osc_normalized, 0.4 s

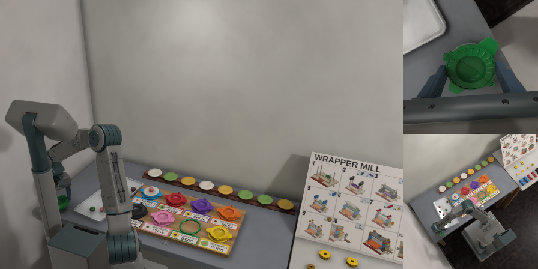R 265 445 43, 0 0 -100, -88 48 0, 75. Base. Camera -743 -559 1071, 84 29 -46, 34 -94 3

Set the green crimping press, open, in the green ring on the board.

[0.065, -0.435, 0.240, 0.004, 0.001, -0.286, -0.29, 0.000, 0.000, 0.000]
